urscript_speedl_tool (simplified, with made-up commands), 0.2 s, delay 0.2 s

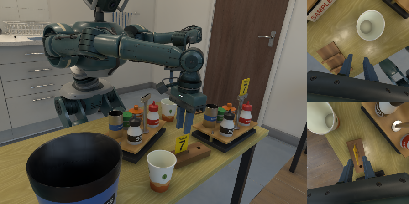R 109 313 580, -1 100 1, -52 -1 85, 25. L 117 292 947, -1 100 0, -99 -1 15, 29. Base. Camera 1155, 2 37 93, 100 -5 0

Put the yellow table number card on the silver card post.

right: speedl(in_tool([0.000, -0.011, 0.010, 0.02, -0.06, -0.04]), a=5)
right: rq_move(197)
left: speedl(in_tool([0.000, 0.000, 0.000, 0.00, 0.00, 0.00]), a=5)
left: rq_move(188)
set_base([0.000, 0.000, 0.00])
